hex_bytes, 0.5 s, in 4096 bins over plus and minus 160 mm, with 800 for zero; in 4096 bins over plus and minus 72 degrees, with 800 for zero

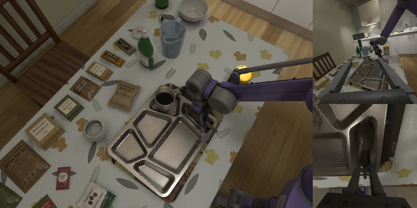R 206 875 317, 24 94 -25, 73 -1 68, 22. L -22 619 -54, 17 7 98, 98 11 -17, 80. Camera 904, 1 91 41, 100 -1 0

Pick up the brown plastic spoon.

800800800800800800FFF800800800800800800000
